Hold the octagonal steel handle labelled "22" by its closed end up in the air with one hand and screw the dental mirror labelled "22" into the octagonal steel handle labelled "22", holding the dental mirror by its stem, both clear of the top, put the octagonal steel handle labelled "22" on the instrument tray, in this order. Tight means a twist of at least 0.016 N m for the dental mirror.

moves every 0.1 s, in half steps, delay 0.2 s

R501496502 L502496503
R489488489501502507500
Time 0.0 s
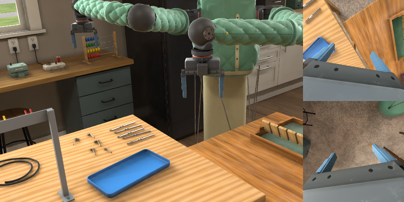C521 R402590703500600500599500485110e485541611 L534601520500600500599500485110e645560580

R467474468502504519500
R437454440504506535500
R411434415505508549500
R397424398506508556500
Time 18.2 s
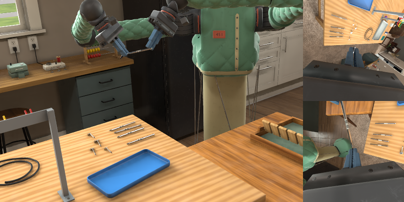C521 R466576588559580509453543423002e406573698 L490567568443574465441433455005e649527586

R504496505533488474500 L502496503478508520500
R502496503531488475500 L502498503478510520500
R504496502527490479500 L504498502481508515500
R504496502519494485511 L504498502486506511500
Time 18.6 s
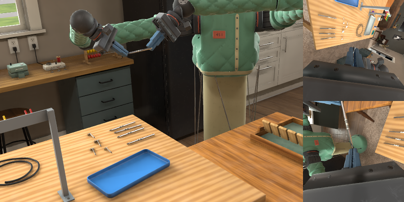C521 R466576588571563532470568433002e409576690 L490567568431559457449419471005e655532584

R501496504509496493500
L502496506497502502500
hold
R504496502498500501500 L502496503502500499500
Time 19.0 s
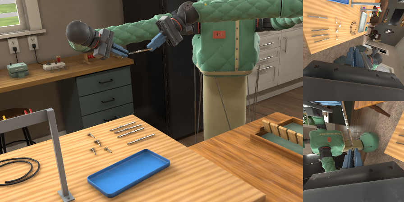C521 R466576588575552541479578441013e410577688 L490568568426550455454414480005e657535583

R506498501489504509500 L503498500508498494500
R507500502476508519500 L503498500516494488500
R505500503462514530500 L502496503527490479500
R501498502451516538500 L502494503535488473500
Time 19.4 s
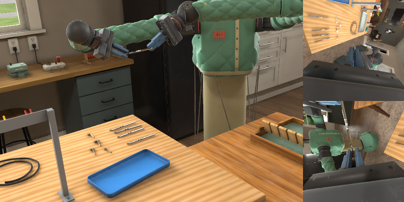C521 R467577588573557537475574437013e409576690 L490567568428554456451416476005e655532584

R499496498448518544500 L501494504539486469500
R499498496446520545500 L502496503540486466500e432484510
R499498496446520545500 L503496500538486468500
R499496498445518543500 L503496500539486469500
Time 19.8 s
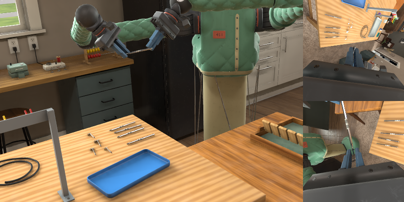C521 R466577588556583505451538422013e405572702 L490567568445577467440436452005e646525587

R500496497446518542500 L501498502538488470500
R500496497448518544500 L501498502537488469500e416510513
R499496498446520545500 L502496503538486468500
R497494500446518542500 L502494503538486470500
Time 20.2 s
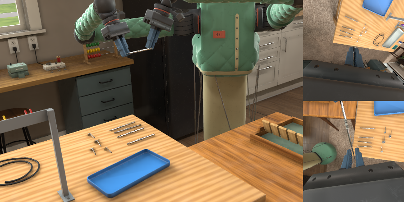C521 R466577587525590464436488424013e403569716 L490567568467594488434468432005e632525589

R500494500445518543500 L504496502539486469500
R502496499446518542500 L503498500537488469500e403524522
R502494499448518544500 L503498500537488469500
R500492500449518542500 L501496502535488470500
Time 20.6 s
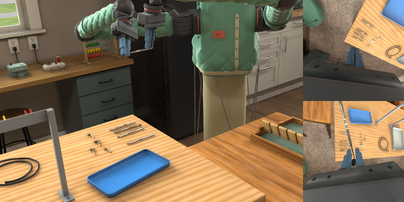C521 R465577586492571430438442447013e402569726 L490567568489598514438504422005e617527592

R500492500456514535500 L503498500529488475500
R501492502467510526500 L502498503522492483500
R502494503483506514500 L505496503513496490500
hold
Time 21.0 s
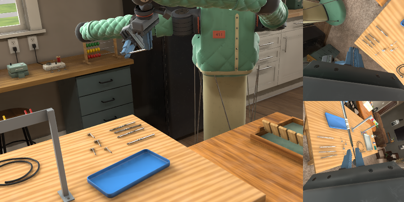C521 R464576586468539414454414478013e402571728 L489567568506593536449534421005e603532596

R503494500498502501500
hold
L501498502
hold
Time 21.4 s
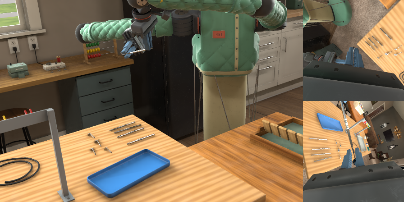C521 R465576586465533413457411484013e402572727 L490567568509591540450539422005e602533596

hold
hold
R504496502 L504498502
hold
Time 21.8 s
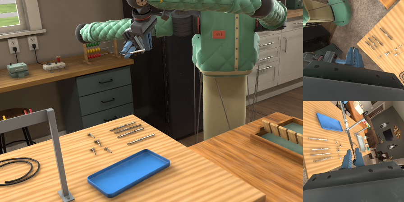C521 R465576586465533413457411484013e402572727 L489567568508591540450539422005e601533596

L504498502
hold
hold
R501496502500500500487
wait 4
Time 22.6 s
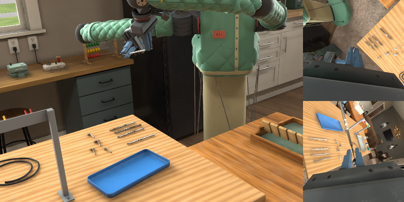C521 R464576586465534413457411484013e402572727 L489567568508591540450539422005e601533596

hold
hold
R504496502
R504496502502498499500 L504496502497500502500
R504498502509496493500 L502496503492502506500
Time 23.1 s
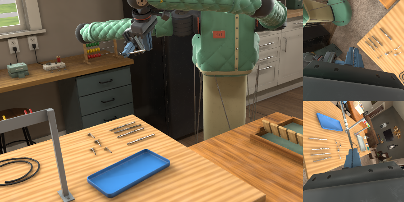C521 R464576586465534413457411483002e402572727 L489567568509591540450539422005e601533596

R504498502517494486500 L502496503489504511500e506494501
R504498502524492479500 L505496503482506516500
R505498503530490474500e499486496 L505496503478508517500
R505496503533490474500 L505496503476508519500
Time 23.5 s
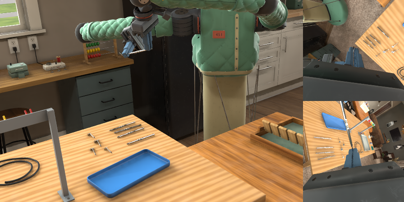C521 R465577586472547416450419471002e402571728 L489567568502595531446528421005e608530594

R502498503533490474500 L502498503476510519500
R504500502533488474500 L501498502476510519500
R504498502532488473500 L502496503476510519500
R505496503532488473500 L504496505475508520500
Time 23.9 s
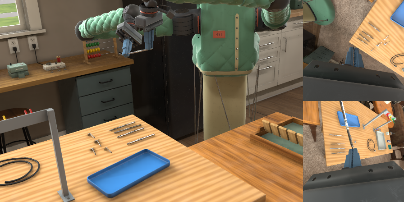C521 R465577586490569429439439449002e402569726 L489567568491598515439506421005e617527592

R505496503533490474500 L505496503476508519500e531494494
R505496503533490474500 L504496502476510519500
R505496503532490473500 L502496503478510520500
R504498505533488474500 L502498503478508520500
